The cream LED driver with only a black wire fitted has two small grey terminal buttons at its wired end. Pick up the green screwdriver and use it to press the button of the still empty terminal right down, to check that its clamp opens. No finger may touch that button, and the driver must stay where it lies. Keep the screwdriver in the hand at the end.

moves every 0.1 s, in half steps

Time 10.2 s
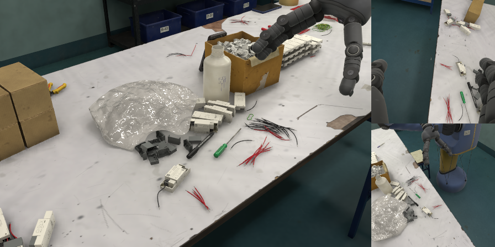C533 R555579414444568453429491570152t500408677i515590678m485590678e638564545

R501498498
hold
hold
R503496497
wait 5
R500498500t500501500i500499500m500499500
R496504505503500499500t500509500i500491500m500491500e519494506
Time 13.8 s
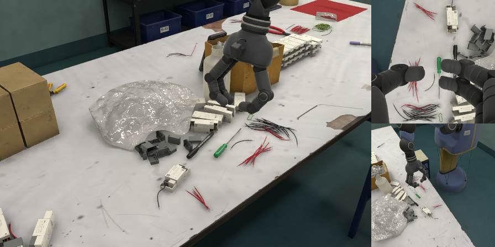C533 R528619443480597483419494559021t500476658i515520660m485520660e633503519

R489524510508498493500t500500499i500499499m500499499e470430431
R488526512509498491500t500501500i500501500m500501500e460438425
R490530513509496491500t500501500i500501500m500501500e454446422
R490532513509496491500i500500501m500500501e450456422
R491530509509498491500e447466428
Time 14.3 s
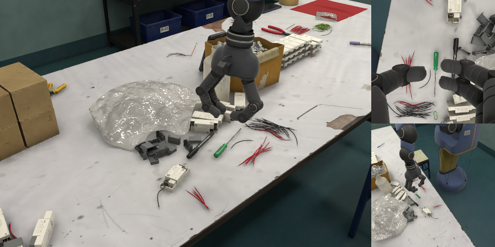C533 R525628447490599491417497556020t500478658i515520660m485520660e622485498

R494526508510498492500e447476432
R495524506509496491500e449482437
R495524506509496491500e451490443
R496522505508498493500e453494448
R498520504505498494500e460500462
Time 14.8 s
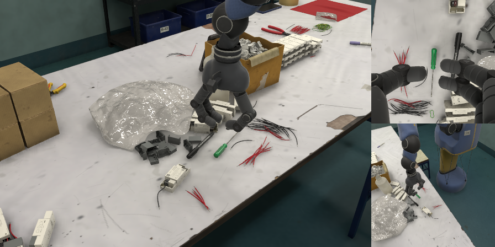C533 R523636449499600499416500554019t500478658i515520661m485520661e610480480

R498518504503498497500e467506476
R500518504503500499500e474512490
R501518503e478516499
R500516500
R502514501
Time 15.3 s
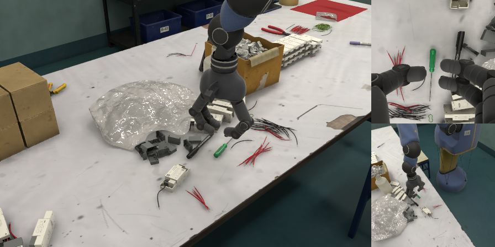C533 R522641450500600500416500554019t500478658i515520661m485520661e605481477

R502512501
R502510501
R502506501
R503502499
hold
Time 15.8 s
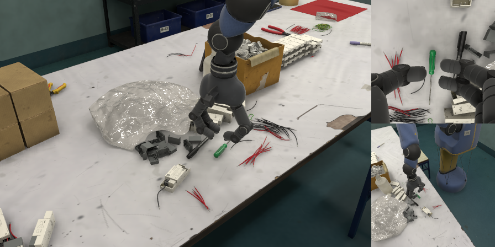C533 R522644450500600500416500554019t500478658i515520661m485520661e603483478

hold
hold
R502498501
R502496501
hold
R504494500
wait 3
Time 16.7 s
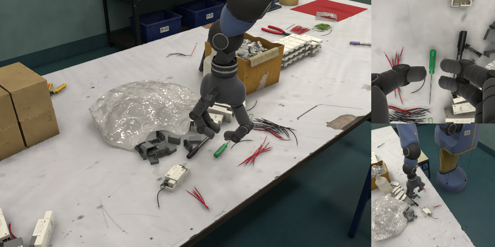C533 R523644450500600500416500554019t500478658i515520661m485520661e604482478

R503512499
R505528498
R506536496
R503536497
R503532499
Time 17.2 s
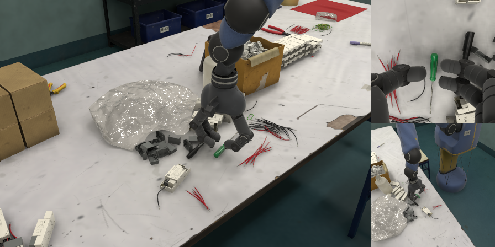C533 R523651449500600500416500554019t500478658i515520661m485520661e599487479

R503526499
R503518499
R503510499
hold
R504498500
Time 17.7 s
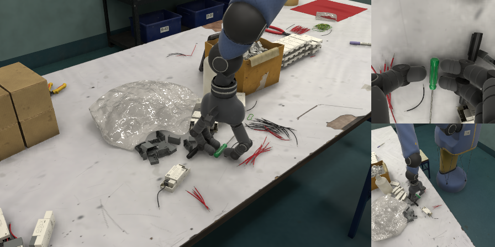C533 R523656449500600500416500554019t500478658i515520660m485520660e596490479

hold
hold
Rt500504500i500495499m500495499
hold
Rt500504501i500495500m500495500
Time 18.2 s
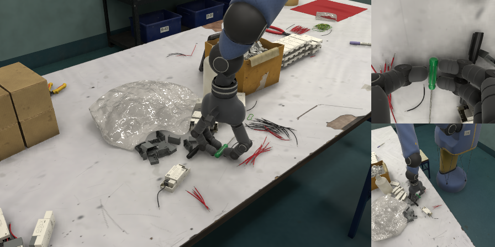C533 R523657449500600500416500554012t500482658i515516660m485516660e596490479

Rt500503500i500495500m500495500
Rt500498500i500499500m500500501
Rt500501498i500498498m500498498
Rt500503498i500497498m500497498
R502490501i500498499
R502480501m500498500
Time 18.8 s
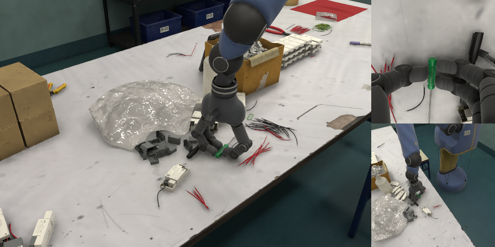C533 R523656449500600500416500554008t500483658i515514659m485514659e597489479

R503474499
R503474499t500502500i500498500m500498500
R503472499t500503499i500497499m500497499
R502470501
R503470499498500499500t500505498i500496499m500496498
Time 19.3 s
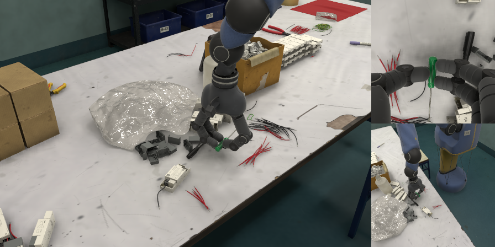C533 R523650449500600500416500554006t500484658i515513659m485513660e601486479

R503476499
R500486500t500506497i500495498m500495498
Rt500506497
Rt500507496i500494497m500494497
Rt500508496
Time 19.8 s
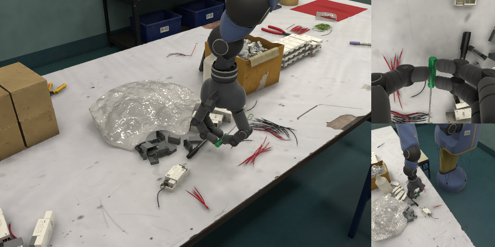C533 R523647449500600499416501554006t500484658i515512660m485512660e602484479

hold
hold
R503494499t500509495i500493496m500492496
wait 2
Rt500510494i500492496
hold
R504496500t500511493i500491495m500491495
R500490496497500503500
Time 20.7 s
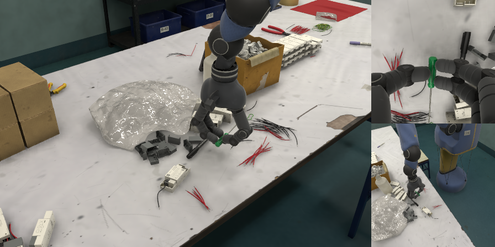C533 R523647449500600499416501554005t500484659i515512660m485512660e602484479

R491478487492502507500
R478466477483502512500t500513492i500490495m500490495
R467452467476502515500
R458446461472504518500t500514491i500489494m500489494
R456444456471504520500
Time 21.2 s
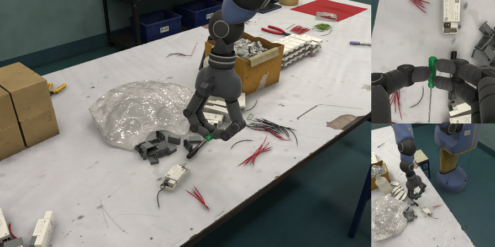C533 R515637442489598483417500555005t500485659i515512660m485512660e611487490

R454448455470504522500
R454450457470504522500t500515490i500487493m500487493
R454454455470504522500
R456458456470504522500
R457462459470504522500t500516489i500487493m500487493
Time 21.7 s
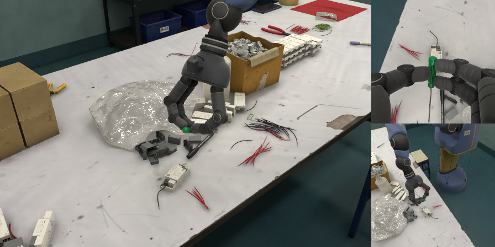C533 R502625429470586459419500559005t500485659i515512660m485512660e618498507

R459464459470504522500
R463468461470504522500t500517488i500486492m500486492
R466472465472504523500
R468476468471506524500
R473482472471506524500t500518487i500485491m500485491
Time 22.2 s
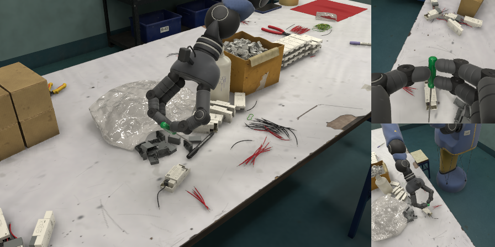C533 R490617418453566441421500562005t500485659i515512660m485512660e619514520

R477488478471504524500
R481492483471504524500
R488500488471504524500t500519487i500484491m500484491
R494506493471504524500
R498508499475504522500e485544513
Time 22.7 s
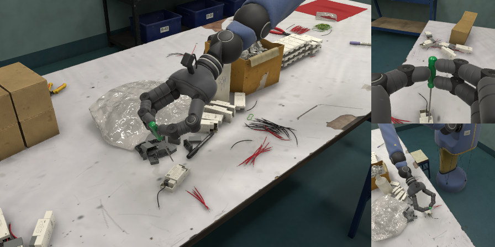C533 R485615414440537429424500565004t500485659i515512660m485512660e619531529

R503510503481504518500e476508491
R508510506484504515500e466484474
R510512507487502514500e457476463
R509510509488502512500e451476458
R509510509489502510500e455482464
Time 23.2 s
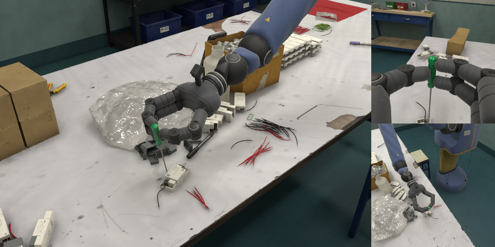C533 R486618415434520427426499567004t500485659i515512660m485512660e610526522

R510506507492500507500e458492468
R509504504493500506500e470500480
R505500502497500503500
hold
hold
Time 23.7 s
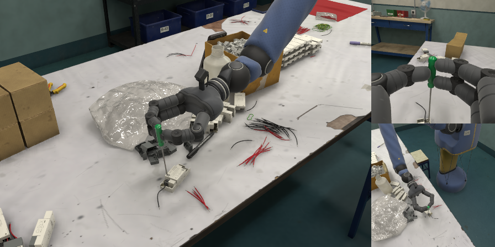C533 R487619416433514427426500567004t500485659i515512660m485512660e605523517

hold
hold
R501500498
R499504497e485510495
R499508497e480508491
R501508498e483506490
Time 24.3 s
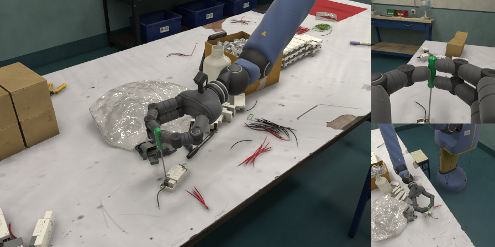C533 R486621416434514427426500567004t500485659i515512660m485512660e603524516

R501504498e485508493
R502500501e489506495
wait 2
R503496499
Rt500520486i500485491m500485491
hold
R503498499
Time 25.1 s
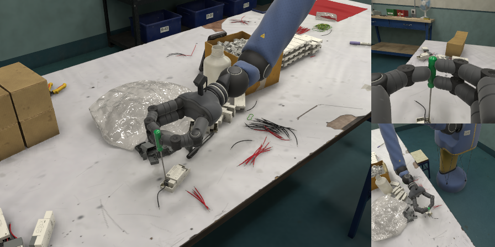C533 R486622416433514427426500567004t500485659i515512660m485512660e602524514

R503500499
R502502501e487506494
R502504501e484504491
R503506499e485508493
R503510499e485510493
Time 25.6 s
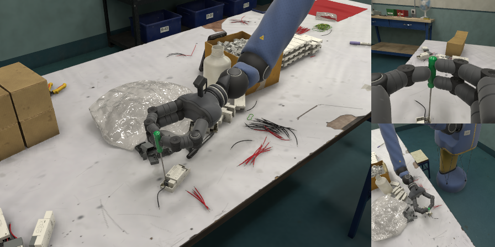C533 R486623416433514427426500567004t500485659i515512660m485512660e600523513

hold
hold
hold
R504500502
R504490502
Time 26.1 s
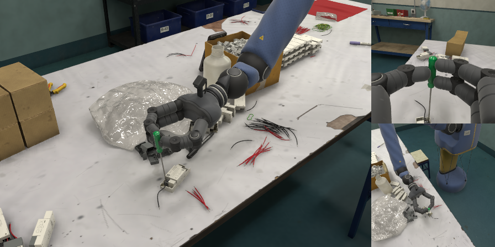C533 R486623416433514427426500567004t500485659i515512660m485512660e599523512

R504478500
R504468500
R505460498
R503456497
R501462498
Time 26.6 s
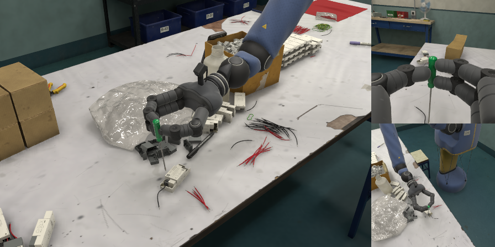C533 R486615416433514427426500567004t500485659i515512660m485512660e603517511

R501472498
R503484499
hold
R502496501
hold
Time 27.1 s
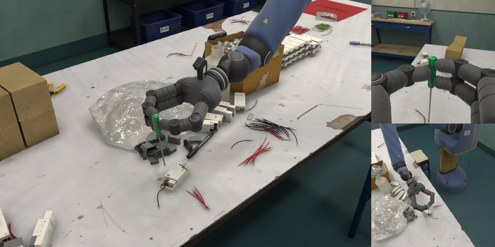C533 R486612416433514427426500567004t500485659i515512660m485512660e604514511

hold
hold
hold
hold
hold
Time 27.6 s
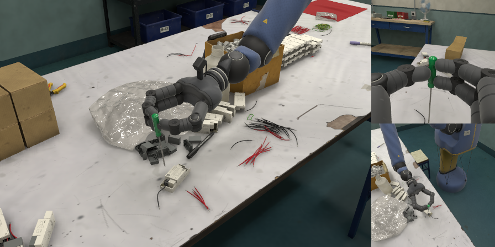C533 R486612416433514427426500567004t500485659i515512660m485512660e604514511

hold
hold
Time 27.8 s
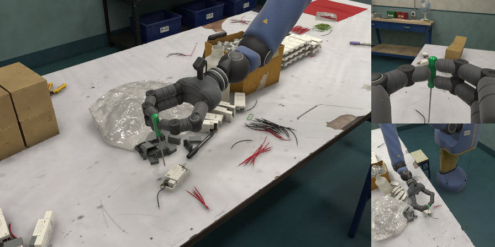C533 R486612416433514427426500567004t500485659i515512660m485512660e604514511

hold
hold
hold
hold
hold
hold
hold
hold
hold
hold
hold
hold
hold
hold
hold
hold
hold
hold
hold
hold
hold
hold
hold
Rt500520485m500485492
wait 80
Rt500520484i500485492m500486492
hold
hold
hold
hold
hold
hold
hold
hold
hold
hold
hold
hold
hold
hold
hold
hold
hold
hold
hold
hold
hold
hold
hold
hold
hold
hold
hold
hold
hold
hold
hold
hold
hold
hold
hold
hold
hold
hold
done
